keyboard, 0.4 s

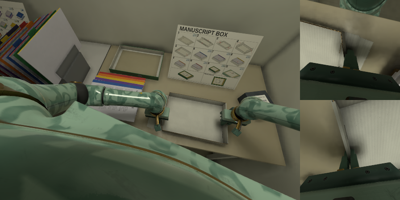R 393 658 195, 1 100 0, -98 1 22, 6. L 45 657 217, 11 99 -3, -97 12 21, 0. Base. Camera 1478, 0 89 45, 100 0 0

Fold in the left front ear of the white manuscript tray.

R> s1 x6 L> d57 s17
